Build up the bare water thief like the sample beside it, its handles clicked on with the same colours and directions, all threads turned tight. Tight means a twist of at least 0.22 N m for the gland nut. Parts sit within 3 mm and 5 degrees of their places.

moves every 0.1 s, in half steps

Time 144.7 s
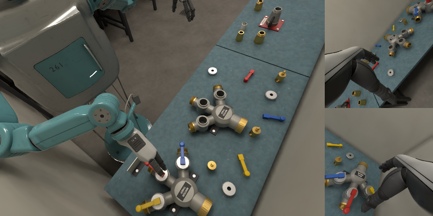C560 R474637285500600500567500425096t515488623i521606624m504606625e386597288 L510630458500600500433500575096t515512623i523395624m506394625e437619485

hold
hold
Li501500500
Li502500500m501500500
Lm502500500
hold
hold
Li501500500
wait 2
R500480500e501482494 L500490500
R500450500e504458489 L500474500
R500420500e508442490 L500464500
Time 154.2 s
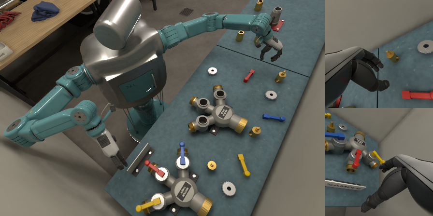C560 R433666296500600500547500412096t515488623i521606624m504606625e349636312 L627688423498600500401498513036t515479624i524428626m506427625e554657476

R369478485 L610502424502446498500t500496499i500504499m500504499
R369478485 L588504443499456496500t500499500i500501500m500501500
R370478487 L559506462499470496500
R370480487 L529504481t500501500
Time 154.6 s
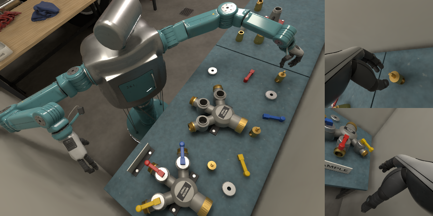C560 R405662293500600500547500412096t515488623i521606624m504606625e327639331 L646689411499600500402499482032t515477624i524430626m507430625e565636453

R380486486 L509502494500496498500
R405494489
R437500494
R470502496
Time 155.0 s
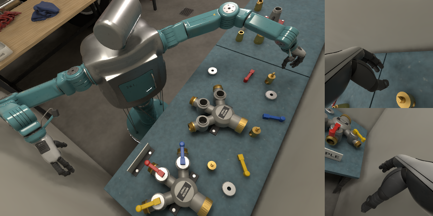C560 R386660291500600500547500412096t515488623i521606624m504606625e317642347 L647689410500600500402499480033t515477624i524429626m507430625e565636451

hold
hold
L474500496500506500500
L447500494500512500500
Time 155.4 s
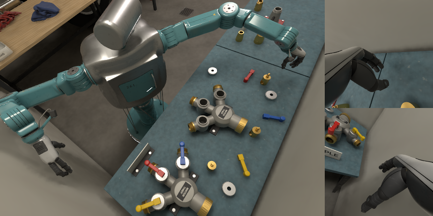C560 R384660291500600500547500412096t515488623i521606624m504606625e316642348 L646689410500600500402500480033t515477624i524429626m507430625e565636453

L426498492500518498500
R500500500 L418498490500520500500
L428502490500516500500
L447504494500512502500
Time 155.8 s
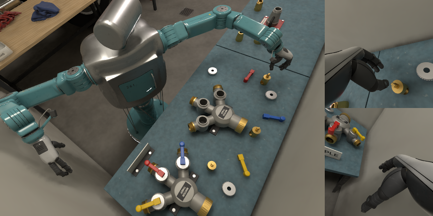C560 R384660291500600500547500412096t515488623i521606624m504606625e316642347 L630689408501600500400501494033t515477624i524429626m507430625e561646466

L472504496e495508515
hold
hold
L502500500500500500500
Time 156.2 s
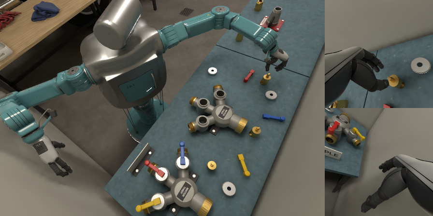C560 R384660291500600500547500412096t515488623i521606624m504606625e316642347 L626689407500600500400500497033t515477624i524429626m507430625e560647467

hold
L500512502t500496500i500506500m500505500
L500532502
L500548502i500506500m500505500
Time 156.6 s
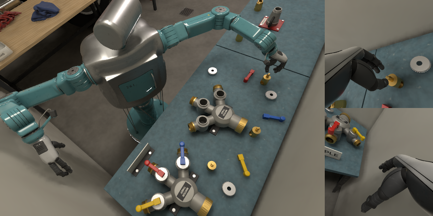C560 R384660291500600500547500412096t515488623i521606624m504606625e316642347 L626692407500600500400500497026t515475624i524434626m507433625e560648467

L500552502500502500500t500497501i500506500m500505500
L500546500t500497501i500506500m500505500
L498538500t500496500i500507500m500505500
L500524500t500494500i500507500m500505500
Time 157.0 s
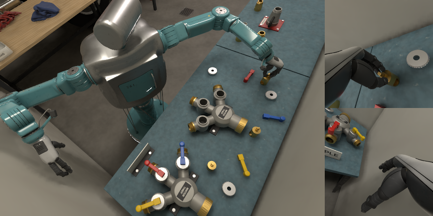C560 R384660291500600500547500412096t515488623i521606624m504606625e316642347 L626702407500600500400500497015t516471625i524442626m507439625e560649468

Lt500494500i500507500m500505500
Lt500495500i500507500m500506500
Lt500499499i499502499m500506500
Lm500506500
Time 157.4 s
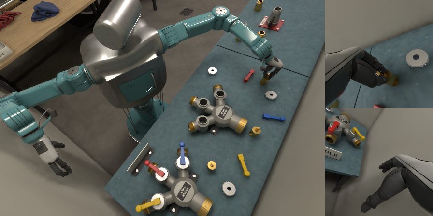C560 R384660291500600500547500412096t515488623i521606624m504606625e316642347 L626703407500600500400500497009t515469625i524446626m507445626e560649468

Lt500492498i499506498m500502498
Lt501485496i498509497m499503497
Lt501480494i498511497m499505496
Lt501484495i498508497m499505497
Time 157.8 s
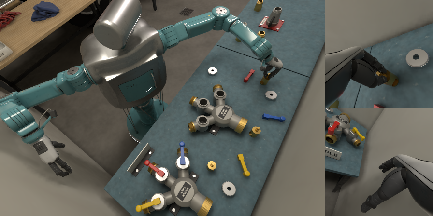C560 R384660291500600500547500412096t515488623i521606624m504606625e316642347 L626703407500600500400500497005t514467624i525448626m506445625e560649468

L500500500
Lm500506497
L500496500
L495470497500504500500t503484495i497508497
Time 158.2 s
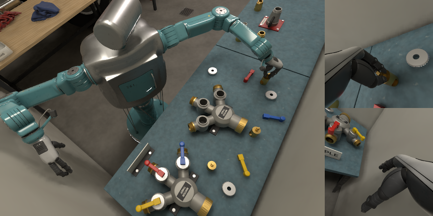C560 R384660291500600500547500412096t515488623i521606624m504606625e316642347 L626703408500600500400500497005t514467624i525448626m507445625e560649468

L486442493500512500500
L457426481500536500500t503483495i497509497m499508496
L428426471500560500500t503482494i497510496m499509496
L414438466500572500500i497511496e478526532
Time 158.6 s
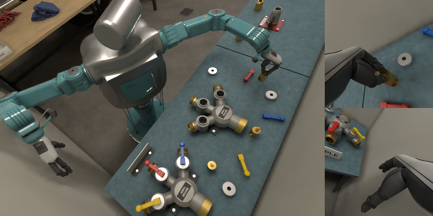C560 R384660291500600500547500412096t515488623i521606624m504606625e316642347 L618690404500600500402500521005t514466624i525447626m506444625e557653472

L412454465500574500500t504482494e481520525
L410468465500576502500
L410472463500576502500
L410478463500576502500
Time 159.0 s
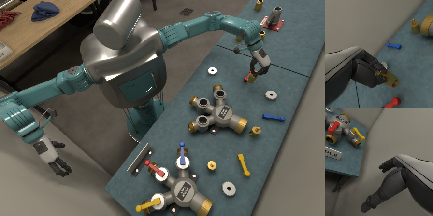C560 R384660291500600500547500412096t515488623i521606624m504606625e316642347 L597682396500600501432500573005t515466624i525448626m506445625e553658476

L412480463500576500500
L410484465500576502500
L410486465500576502500
L410488463500576502500
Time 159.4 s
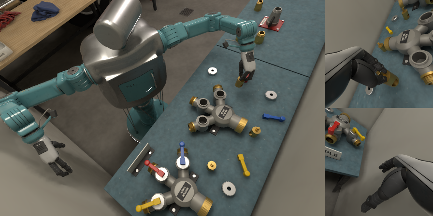C560 R384660291500600500547500412096t515488623i521606624m504606625e316642347 L581679390501600501473499596005t515466624i525448626m506445626e554658475

L410490463498574502500
L410494463498574502500
L414496464500572502500
L428500471500560502500
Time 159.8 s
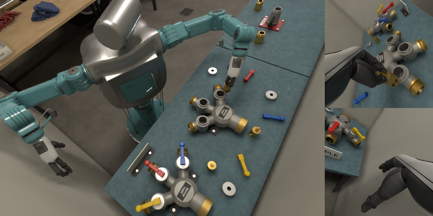C560 R384660291500600500547500412096t515488623i521606624m504606625e316642347 L561678381501600500531499595005t515466624i525448626m506445626e558653471

L446504479500544502500
L471504490500524502500
L491500496
hold
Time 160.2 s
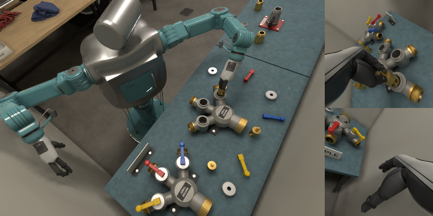C560 R384660291500600500547500412096t515488623i521606624m504606625e316642347 L555679380500600500545500589005t515466624i525448626m506445626e560648468

hold
L498500498
L496502499
L496504499
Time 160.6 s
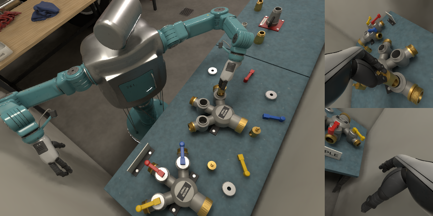C560 R384660291500600500547500412096t515488623i521606624m504606625e316642347 L555680379500600500545500589005t515466624i525448626m506445626e560648468

L496504499
L496508499
L498512500
L500510500
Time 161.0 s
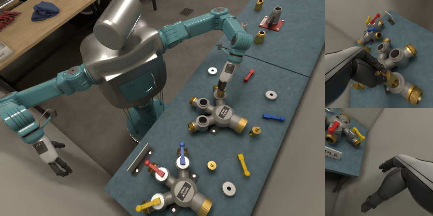C560 R384660291500600500547500412096t515488623i521606624m504606625e316642347 L554682379500600500545500589005t515466624i525448626m506445625e560649468

hold
L500498500t505482494m499509495
hold
hold
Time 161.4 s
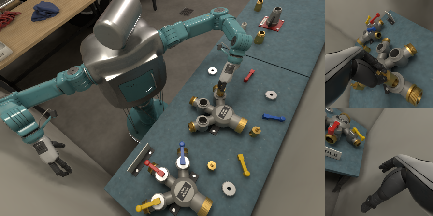C560 R384660291500600500547500412096t515488623i521606624m504606625e316642347 L554682379500600500545500589004t516466624i526448626m506445625e560649468

L500512502i495511495
L503528503
L503542503e496506509
L503544503
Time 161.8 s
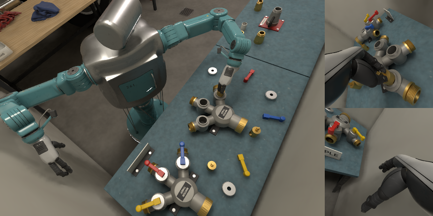C560 R384660291500600500547500412096t515488623i521606624m504606625e316642347 L555689380500600500545500589005t517466625i523446626m506446625e559651469

L502538502
L500526502
L500516502t502482494
L500508500
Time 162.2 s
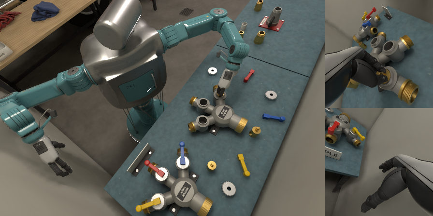C560 R384660291500600500547500412096t515488623i521606624m504606625e316642347 L555695380500600500545500589005t517466625i523446626m506446625e558652470

L500502500
hold
Lt501482494
hold
hold
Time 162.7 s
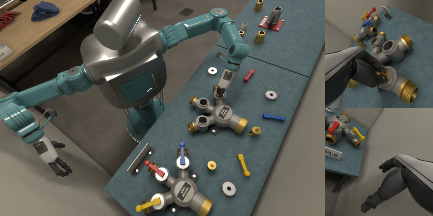C560 R384660291500600500547500412096t515488623i521606624m504606625e316642347 L555695380500600500545500589005t517466625i523446626m506446625e558652470

L500500500t500491497i499506498m500504498
L500500500500498500500t501500500i500499500m500501500
Lt500501500m500499500
Lt500501500i499498500m500498500
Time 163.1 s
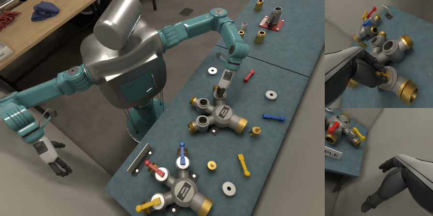C560 R384660291500600500547500412096t515488623i521606624m504606625e316642347 L555695380500600500544500590008t517468625i524445627m506445625e558652470

L498500498t500502500i499498500m500497500
Lt500502500i499498500m500497500
L500500500t500508499i500488499m500491500
Lt499508499i500489499m500491500
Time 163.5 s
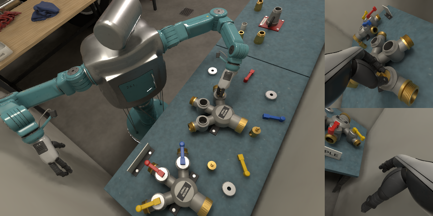C560 R384660291500600500547500412096t515488623i521606624m504606625e316642347 L555695380500600500544500590013t516470625i523443626m506442625e558651470

Lt499509499i501492499m501493500
Lt499503500i501495500
L500494500t499502500i501494500m501495500
L500474500t500500501i501493500
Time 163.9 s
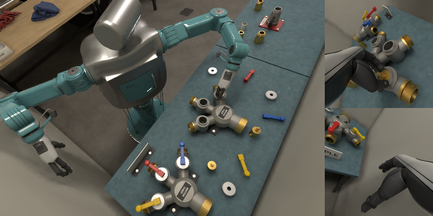C560 R384660291500600500547500412096t515488623i521606624m504606625e316642347 L555695380500600500544500590030t515478624i524432625m507433625e558652470

L508456488i500496500
L534456449500496500500t500499500i500499500
L560468412500492502500i500501500
L574482391500492500500
